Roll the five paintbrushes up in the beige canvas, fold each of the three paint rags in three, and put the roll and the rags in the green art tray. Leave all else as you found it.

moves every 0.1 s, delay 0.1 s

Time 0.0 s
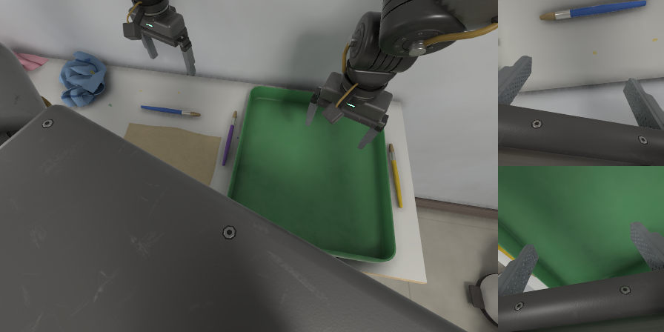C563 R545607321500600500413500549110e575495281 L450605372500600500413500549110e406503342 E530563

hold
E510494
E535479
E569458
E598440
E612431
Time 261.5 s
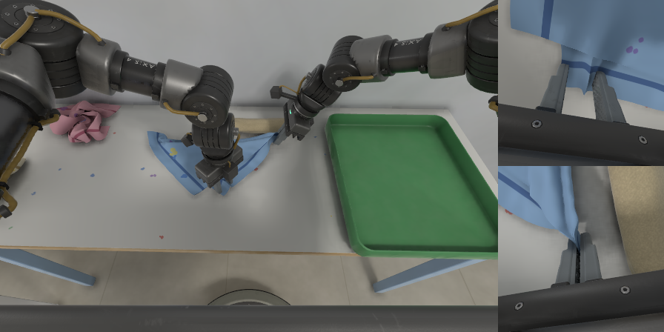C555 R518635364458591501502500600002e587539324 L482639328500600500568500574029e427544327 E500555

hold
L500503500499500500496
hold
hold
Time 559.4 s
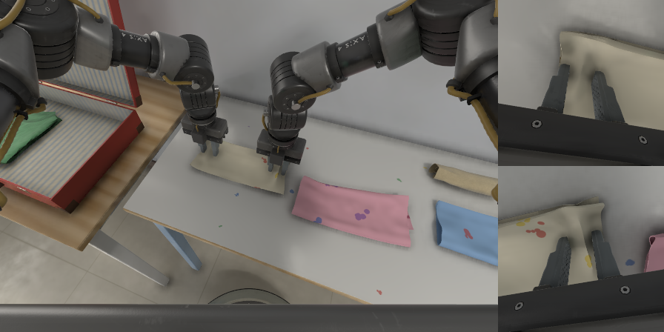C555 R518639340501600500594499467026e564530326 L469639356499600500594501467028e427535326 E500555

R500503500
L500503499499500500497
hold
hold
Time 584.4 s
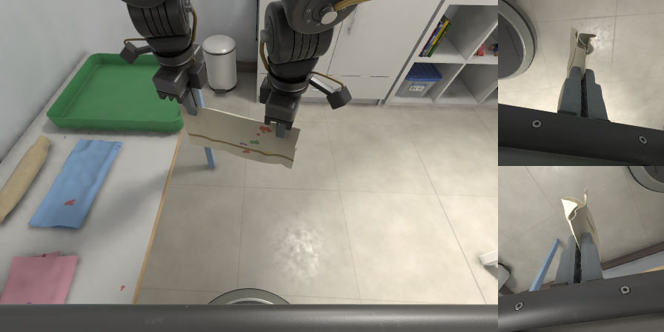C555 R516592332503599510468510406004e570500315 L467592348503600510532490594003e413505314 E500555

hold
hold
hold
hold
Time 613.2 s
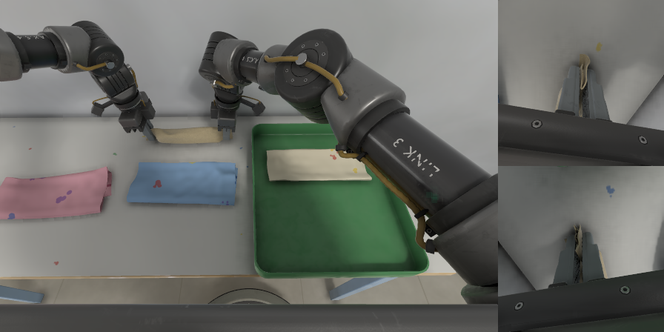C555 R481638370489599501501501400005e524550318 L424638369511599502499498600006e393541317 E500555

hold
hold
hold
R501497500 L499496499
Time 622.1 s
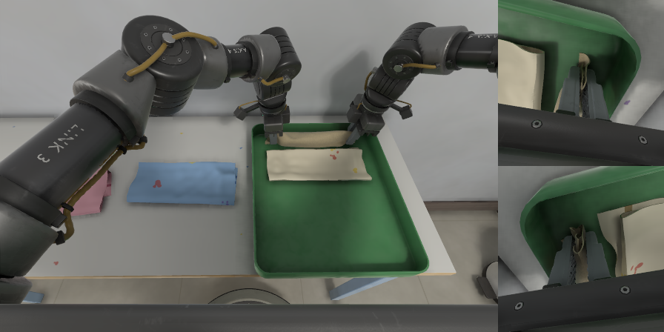C555 R574636366489599503501503400012e608538316 L517636365510599503498497600005e468547321 E500555

hold
R500498500501500500510 L500499500500500500508
R500499500 L500499499
R500499499500500500505 L500499499501500500506
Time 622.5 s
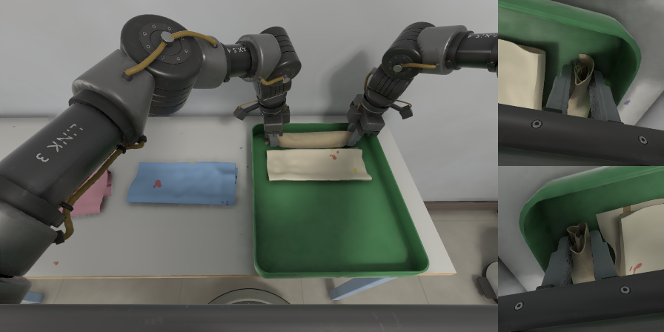C555 R574636366490599504502504400023e609537316 L516636365510599503498497600022e467547321 E500555

L500499499
R500498499500500500504 L500498500500500500503
R500496499 L500496499
R500494499500500500503 L501494499500500500503
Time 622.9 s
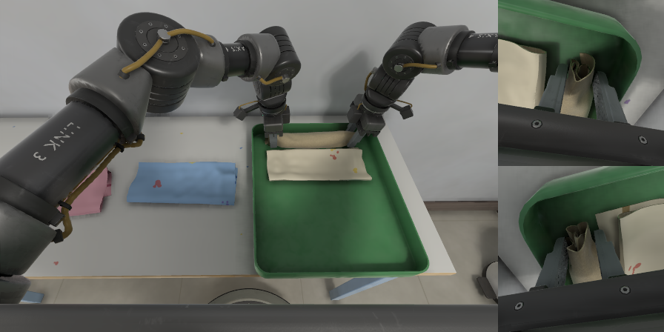C555 R574635366490599504501504400032e609537315 L517635365510599504498496600031e467546321 E500555

R500492499 L500492499
R499492499500500500503 L500492499500500500504
R500492499 L500492498
R500492499 L500491498
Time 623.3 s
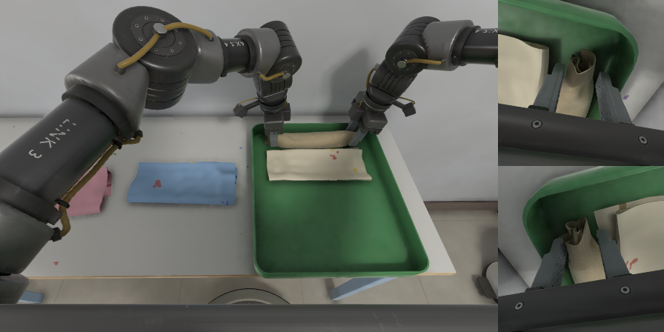C555 R574633365490599504501504400038e609536315 L517633365510599504498496600038e466545321 E500555

R500488499 L500488499
R499484498500500500505 L499484499500500500504
R499481498 L500482498
R500482498 L500482498
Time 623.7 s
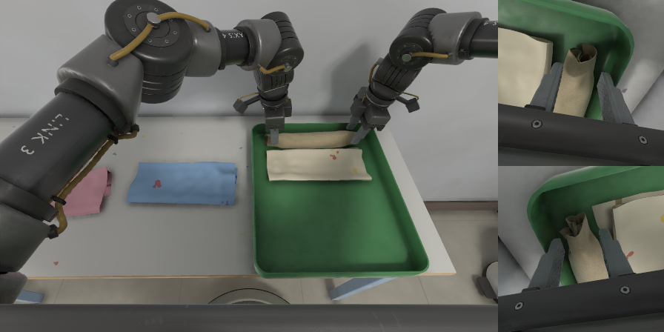C555 R573629365490599504502504400043e610533314 L517628364510599504498496600042e465541321 E500555

R500482499 L500482499
R500484499 L499484499
R500489499 L500489499
R500495500500500500503 L500495499500500500503
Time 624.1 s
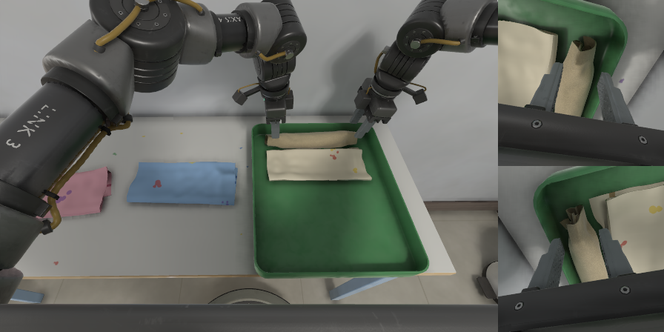C555 R573621364490599504501504400043e611528313 L517621363510599504498496600042e464536321 E500555

L500500500
hold
hold
hold
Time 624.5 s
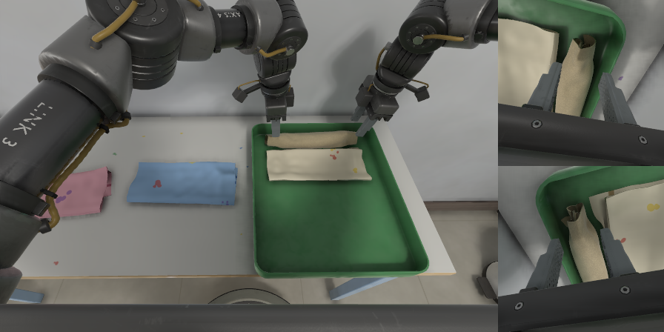C555 R574621364490599504501504400046e611528313 L517621364510599504498496600045e464536321 E500555

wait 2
R486497492500500499500 L487497492
R472493485500500499503e491491503 L475493485500500501504
R461490481501499498500 L466490481
R460489481501500498505 L465490481501500501506
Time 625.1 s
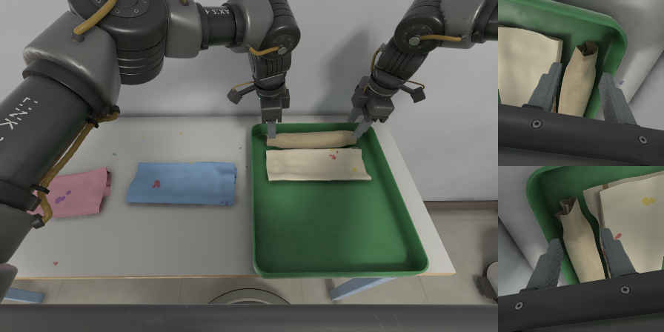C555 R567619361491599504501504400049e608526313 L510619360509599504498496600046e453533323 E500555

R462490480 L466490481e460486504
R464491481500500499500 L468491481500500502500
R464492481 L468491481500500502500
R462491481500500498504 L467491480500500502504
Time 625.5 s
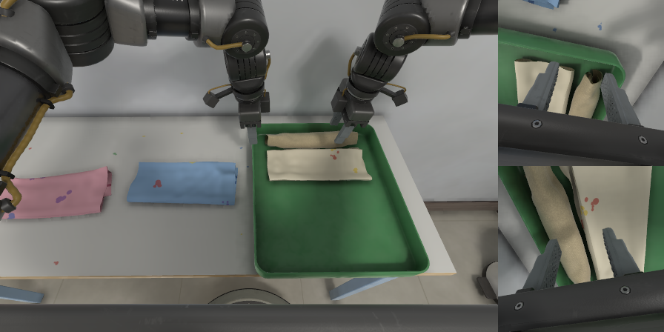C555 R554616354493600505502505400051e604524315 L500616353508600505498495600051e441529325 E500555

R462491481 L466491481500500502500e467487497
R461491481500500498500 L466491481e470480494
R461495481 L464495481499500502500e468482493
R458499481500500499500 L461499481e464489493
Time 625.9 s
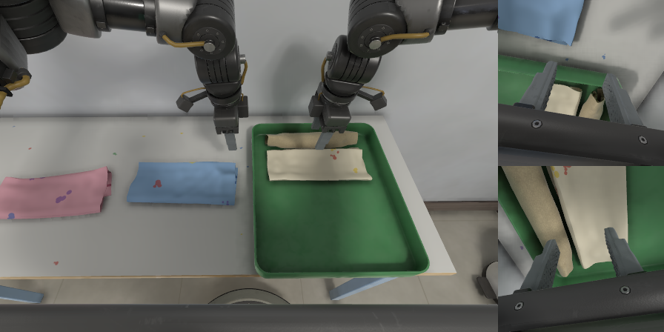C555 R538612346495600505502505400055e592520319 L485612345506600506499494600055e425522323 E500555

R457502482500500499500 L458502482499500502500e462498494
R456502483500500499504 L457502484500500501503e462499492
R456502483500500499500 L458502483500500501500
R457502482500500499500e456499505 L459502482500500501503
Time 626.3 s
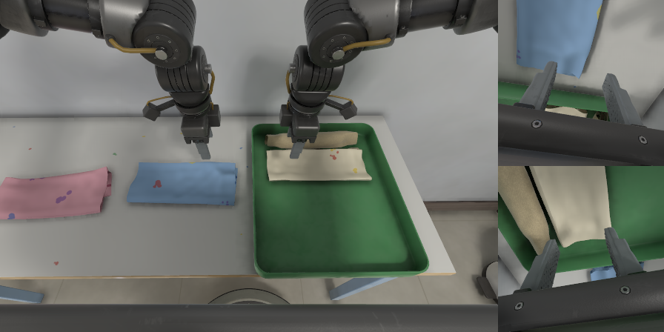C555 R521613339497600505501505400059e577521323 L469613338504600506499494600058e410521319 E500555

R457502482500500499500e455498503 L460502482499500502500
R456502482500500499500 L459502482499500502500
R456502482500500499500 L458502483500500502500
R457502483500500499503 L458502483
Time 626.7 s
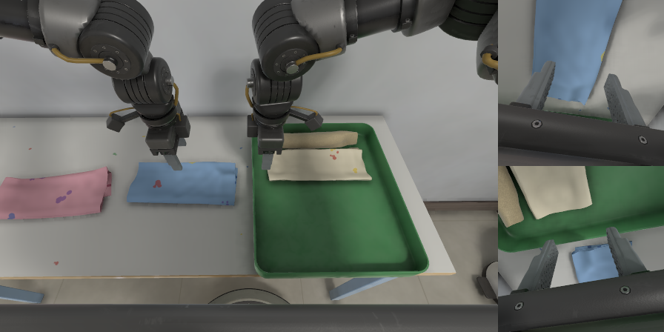C555 R504614332499600505501505400059e559521323 L453613331502600505499495600059e395521314 E500555

R456502482500500499500 L458502482500500502500
R458505483500500499500 L460505483499500501503
R466518484 L468518485499501501500e475512487
R476534486500501500500 L477534488e482521494
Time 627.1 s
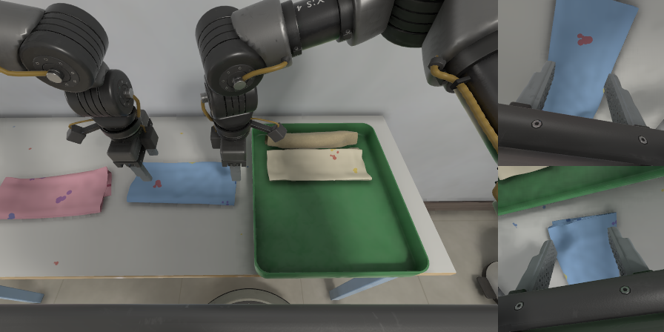C555 R488615325500600505501505400062e542524322 L437615325501600506499494600059e381524307 E500555

R482544487500502500500 L484544491500502501500
R484543489e477530499 L486543492
R489527492 L490528495
R495511496
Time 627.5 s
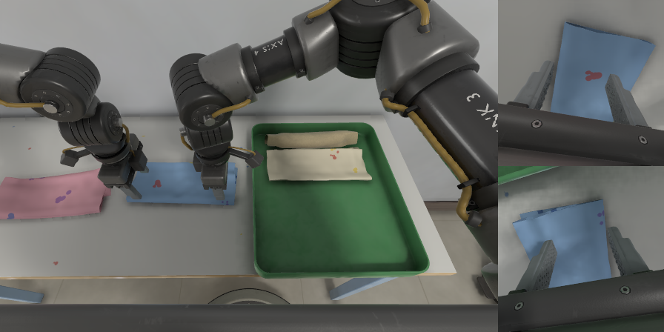C555 R480631320501600505500505400062e533535321 L430631320500600505501495600062e377535306 E500555

R500501499
hold
hold
hold
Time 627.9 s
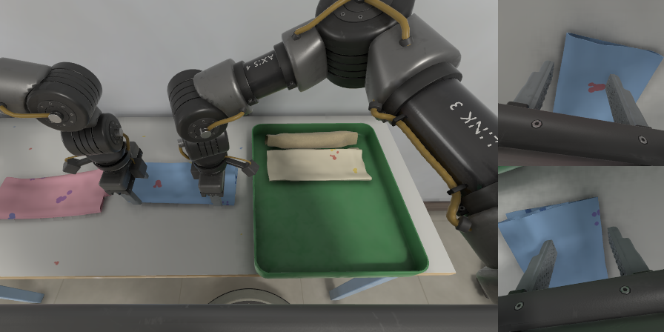C555 R480632320501600505500505400062e533535321 L430632320500600505501495600062e377535307 E500555

R499502500 L499503500
R500505500 L500506500
R501508500 L501508500
R501509500 L501508500
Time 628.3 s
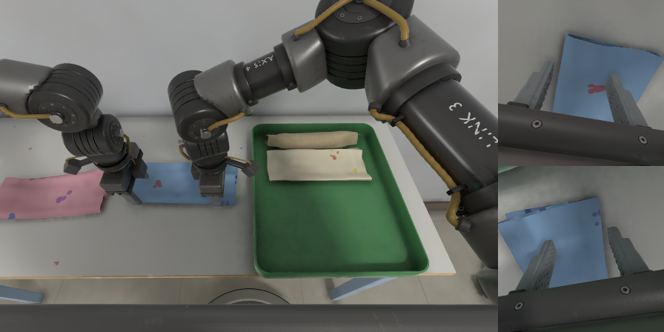C555 R480634320501600505500505400062e533537322 L430634321500600505501495600062e377537307 E500555

R501508500 L501508500
R500507499 L500507500
R500507499 L500507500
R500507499 L500507500
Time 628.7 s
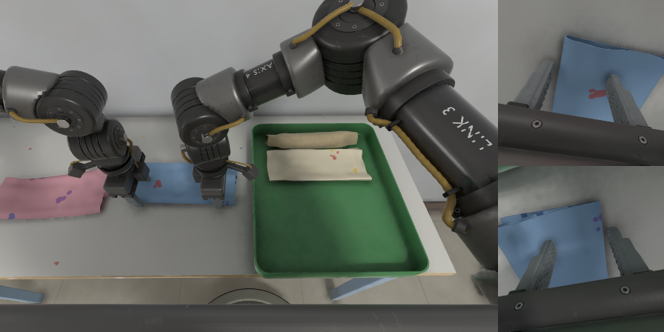C555 R480636320501600505500505400062e533538322 L430636321500600505501495600062e378538308 E500555

R500505500
hold
hold
hold
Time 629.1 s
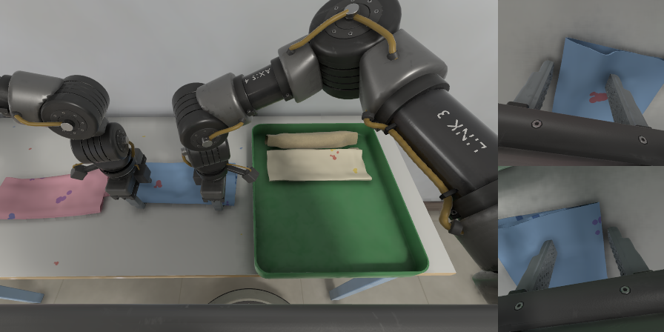C555 R480638319501600505500505400062e532540322 L430638321500600505501495600062e378540308 E500555

hold
hold
R501499500 L501500500
hold
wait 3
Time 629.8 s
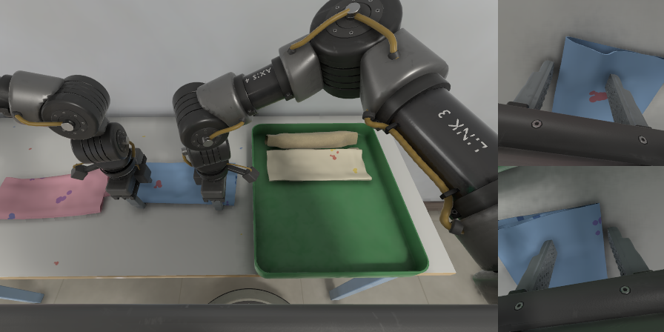C555 R480638320501600505500505400062e533540322 L430638321500600505501495600062e378540308 E500555

R500501500 L500501499
hold
R500501500 L500502500
R500501500500501500495 L500501501500500500495
R500501502 L500501502
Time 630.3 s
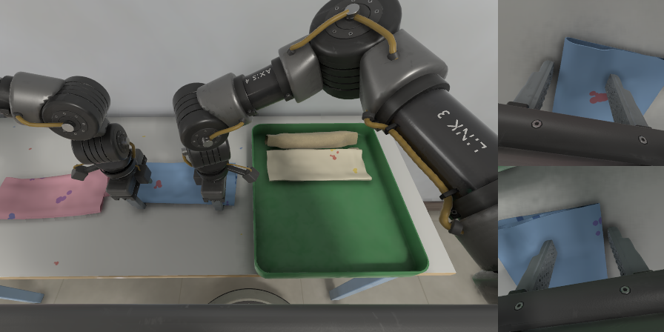C555 R480639320501600505499505400062e532540322 L430639321500600505501495600061e378540308 E500555

R501501503501500500500 L501500503501500500495
R501500504501500500495 L501500503501500500495
R501500504 L501500504
R500500505501500500495 L500501504501501500495
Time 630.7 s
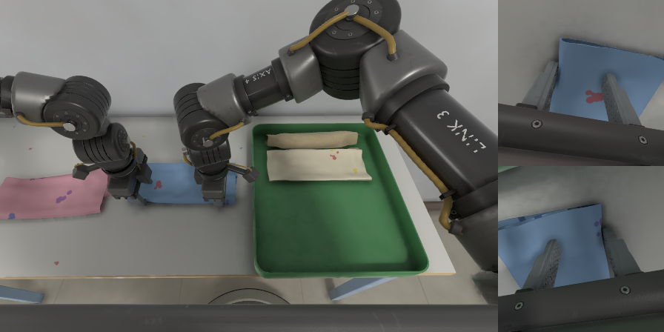C555 R480639321501600506499506400052e533540322 L430639322500600506501494600052e378540308 E500555

R500501504 L500501505
R500500504501500500495 L500501504501500500495
R500501504501500500500 L500501505
R500501505501500500495 L500501505501500500495
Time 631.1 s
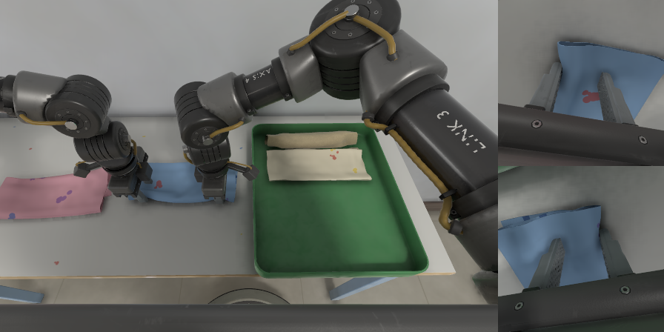C555 R480639323501600508499508400042e533540322 L430639323500600507501493600042e378541308 E500555

R500501504 L500501506502500500500
R500501505501500500495 L500501505502500500495
R500501505 L500501506
R500500505501500500495 L500501505501500500495
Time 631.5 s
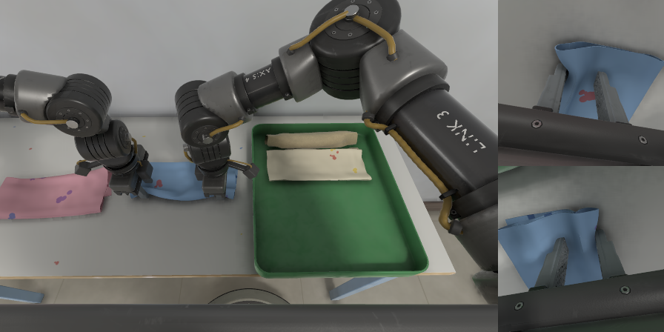C555 R480639324501600508500508400033e533540322 L430639325500600508501492600033e378541309 E500555

R500501506 L500501505
R500500505502500500495 L500501505501500500495
R500500504 L500501505501500500500
R500501503501500500495 L500501504501500500495
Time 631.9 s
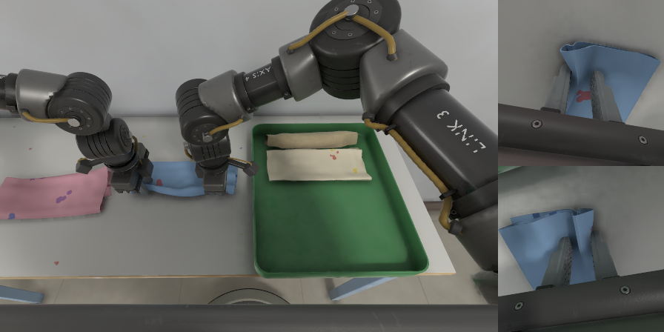C555 R480639326501600510499510400023e533540322 L430639326500600509501491600024e378541309 E500555

R500501504 L500501504
R500501503500500500495 L500501502501500500495
hold
R500501500500500500496 L500501500500500500495
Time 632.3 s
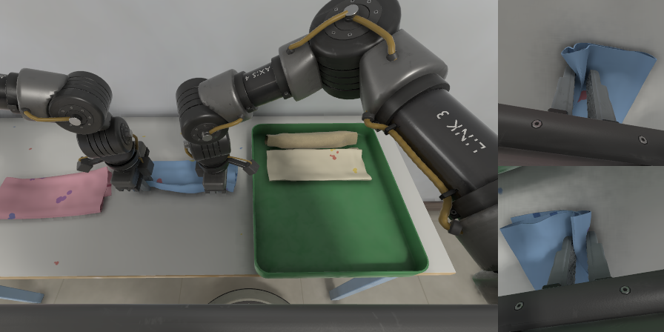C555 R480639327501599510499510401014e533540322 L430639328500599511501489599015e378541309 E500555

hold
R500501500500500500497 L500501500500500500497
hold
R500502500500500500497
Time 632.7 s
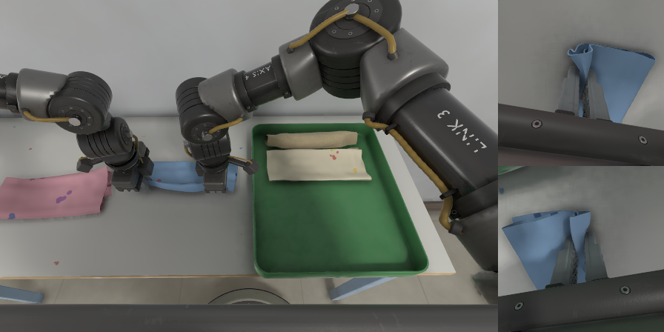C555 R480638327501599511499511401009e533540322 L430639328500599511501489599006e378541309 E500555

hold
R500503499500500500497 L500501500500500500497
hold
hold
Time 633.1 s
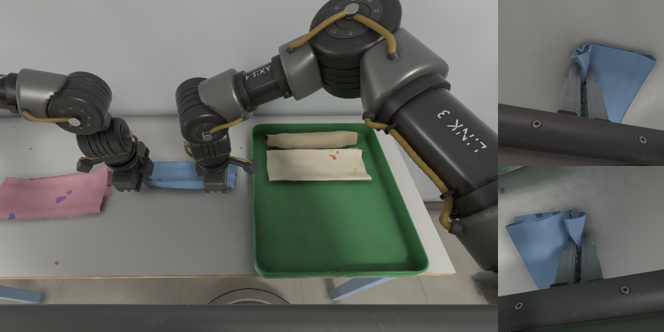C555 R480639327501599511499511401004e533540322 L430639328500599511501489599003e378541309 E500555

hold
hold
R500502499499500500505 L500501500500500500505
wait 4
R500493500 L500491500
R500483500 L500482500
R500475500 L500475501
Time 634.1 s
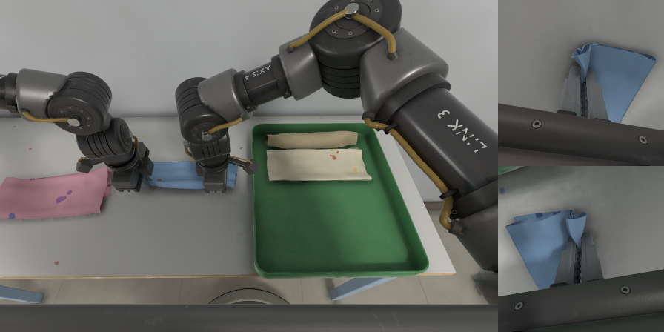C555 R480637327501599511499511401004e533538321 L431637327500599511501489599004e378539308 E500555

R501473499 L501473500
R504469501 L504468500499499500500
R509465503 L507464501
R511462504500499500500 L511462502500499500500e507469498
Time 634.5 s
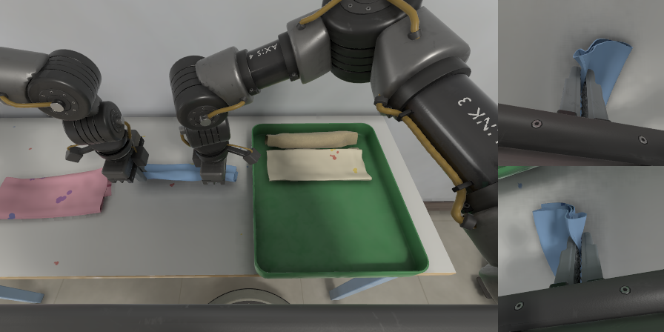C555 R481626327501599511499511401004e537530321 L431626328500599511501489599004e378531307 E500555

R512461503e517469497 L512461502500499500500
R512461504500499500500e517469496 L512461501
R512461504e516464492 L511461501499499500500e512463494
R512461504500499500500e515461489 L511461502e513462492
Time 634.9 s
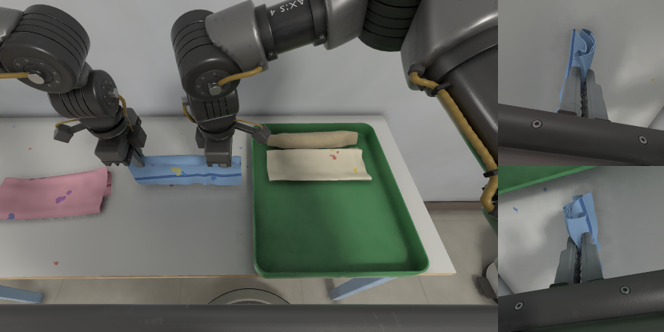C555 R485611329500599511500511401004e543517320 L436610328500599511500489599004e382518305 E500555

R513463503e516465489 L512463502500499500500
R522475503e524478495 L521474502500499500500
R531490502e531490501 L530490502
R537499503 L537499503
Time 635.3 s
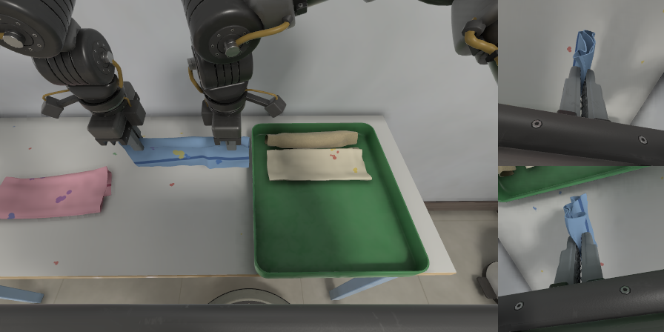C555 R492598330500599511501511401004e552507318 L442598330500599511498489599004e390508306 E500555

R538501503 L538501503
R538501502 L537500501
R537500501 L536500500
R537500501 L536500501
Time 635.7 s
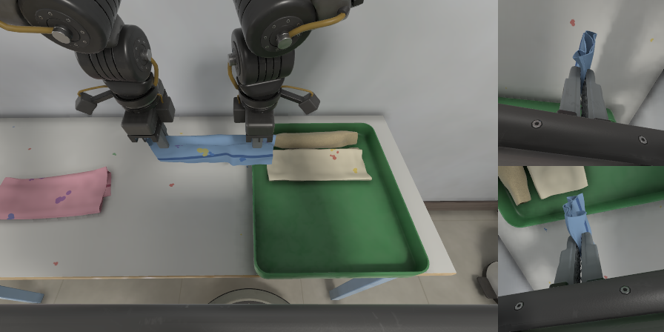C555 R505598331500599511501511401004e562507318 L455598330500599510498490599004e399507310 E500555

R538500502 L537500502
R538500502e535497495 L537500502e537497509
R537500502e535497493 L537500502e537497507
R537499501e535498492 L537500501
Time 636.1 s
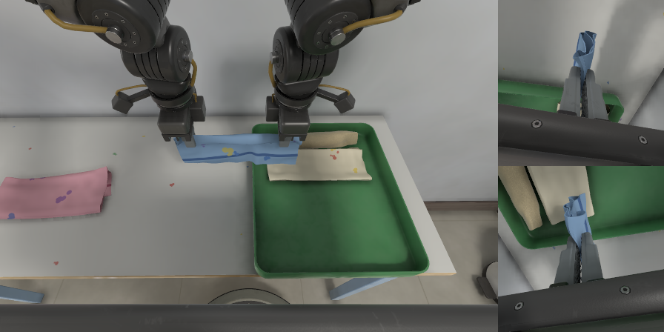C555 R521599332500599511501511401004e579507317 L471598331500599510498490599004e417506315 E500555

R537500501e536501492 L537500501
R537499501e535501491 L537500502
R537500502e535502490 L537500502
R537500502e535502488 L537500501
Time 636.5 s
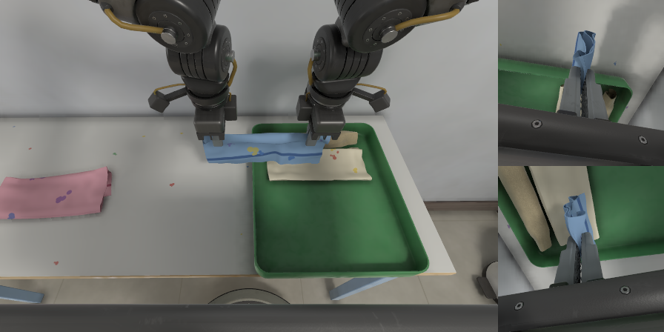C555 R535598332500599511501511401004e593507313 L485598332500599510498490599004e431507317 E500555

R537500502e534502487 L537500501
R537500501e533503486 L537500502
R537501501e532504485 L536501502
R534507501e529509488 L533507501
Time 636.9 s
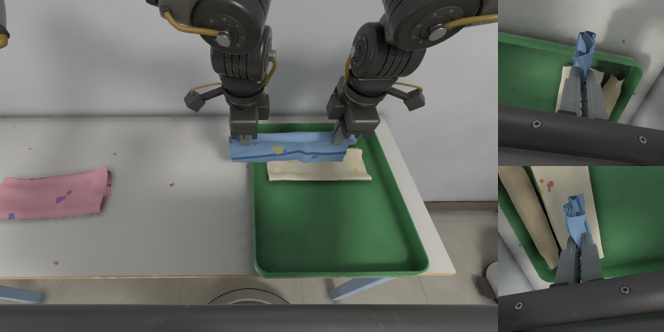C555 R550598333500599511501511401004e606509308 L500598333500599510498490599004e445508317 E500555

R531514501e525512491 L530513501
R528518501e523515493 L528518501
R528519502e523515492 L528520502
R528519501e522515491 L528520501
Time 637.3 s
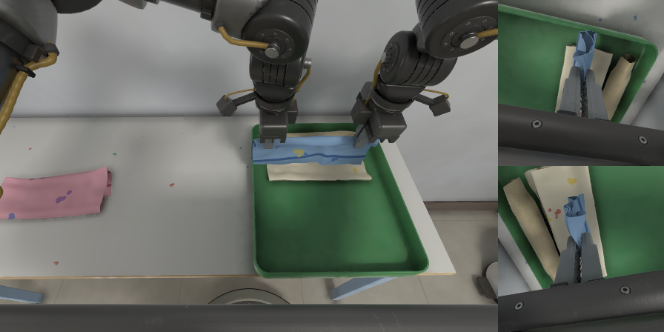C555 R562604333500599511501511401004e616514305 L512604333500599510498490599004e457513317 E500555

R527518501 L526518500
R518512500 L517512500
L507505500
R500500500
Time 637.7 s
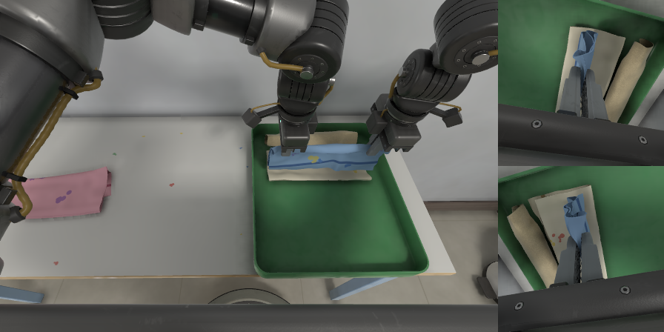C555 R570610334500599511501511401004e621518302 L520610333500599510498490599004e464517317 E500555

L498499500
hold
hold
hold
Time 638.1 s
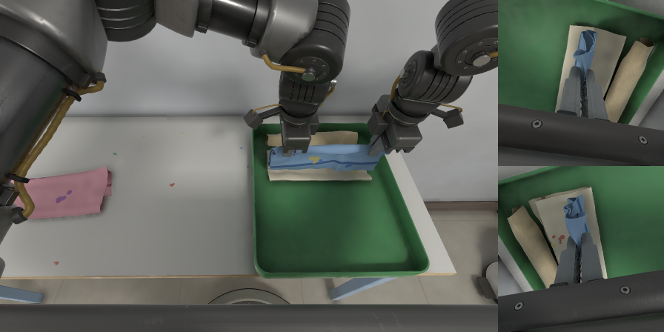C555 R571610334500599511501511401004e621518302 L521610333500599510498490599004e464517317 E500555

hold
hold
hold
hold
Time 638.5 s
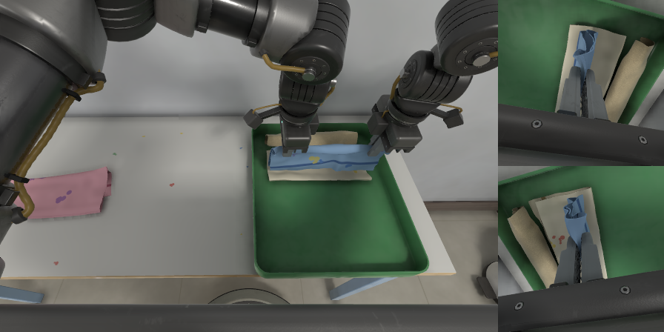C555 R571610334500599511501511401004e621518302 L521610333500599510498490599004e464517317 E500555

hold
hold
R500505499 L499506499
R500512498 L500512498
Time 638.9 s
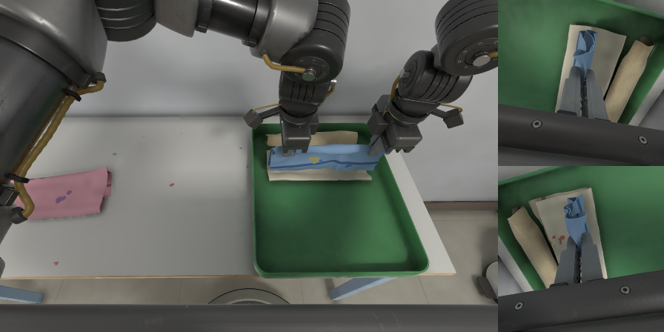C555 R571610334500599511501511401004e621518302 L521610333500599510498490599004e464518317 E500555

R500516497 L500516497
R500516497 L500516497
R500512495 L500513494
R500510491501500500500 L500510491501500500500
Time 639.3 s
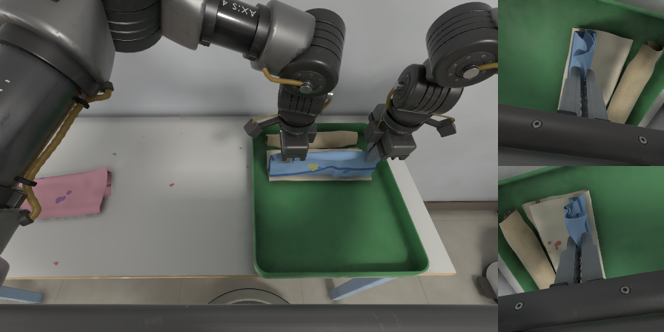C555 R571616333500599511501511401004e621521303 L521616332500599510498490599004e465521318 E500555

R500508489 L500508489
R500508489501500500500 L500508489502500500500
R500509488501500500500 L499508489
R500509488 L499509488
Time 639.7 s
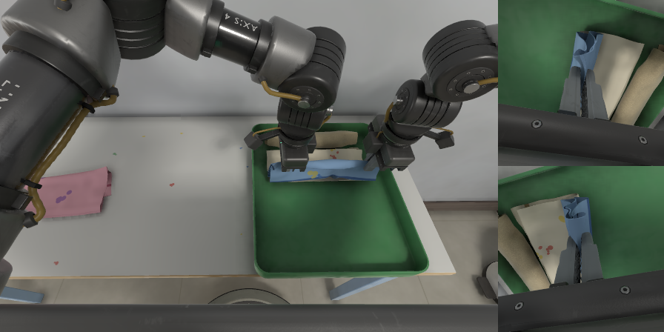C555 R571620329500599512501512401004e623525304 L521619328500599513498487599004e466524318 E500555

R500509487502500500500 L500509487501500500500
R501509486 L500510486
R501511486502500500500 L500511485502500500500
R500512486502500500500e502507501 L500512486502500500500
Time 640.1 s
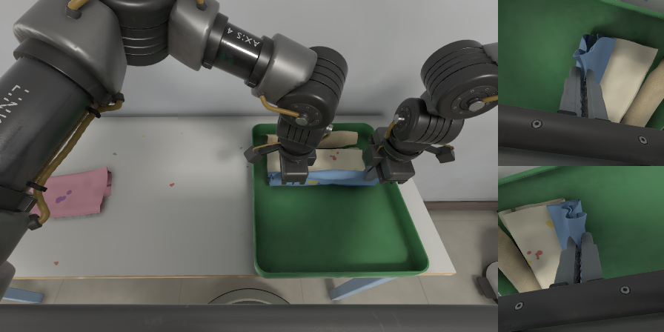C555 R571623323500599515501515401004e624528303 L521623323500599514498486599004e467526318 E500555

R500513487502500500500e502507501 L500513487503500501500
R500513487502500500500e500508502 L499513487
R500513488503500500500 L499512488503500500500
R500511489503500500500 L500511490
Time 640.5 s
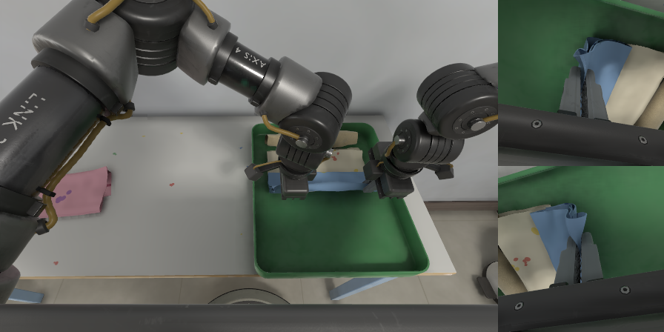C555 R571628318500598518501518402004e624531304 L521628318500598518498482598004e470529318 E500555

R500510491503500500500 L500511491503500500500
R500511492502500500500 L499511492e509505497
R500513492502500500500 L499513492503500500500
R500514492502500500500 L500514493
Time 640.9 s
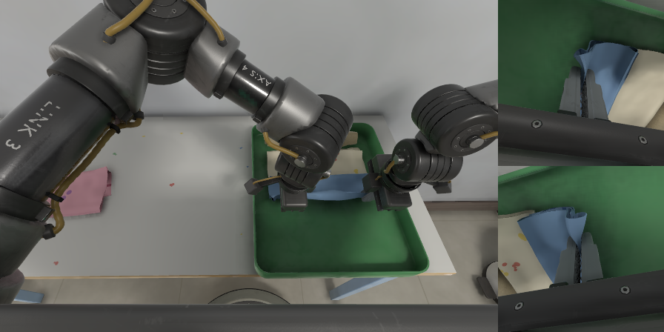C555 R571633315500598521501521402004e624535305 L521633314500598521498479598004e473532317 E500555

R500510495502500500500 L500510495502500500500
L500504498
hold
hold
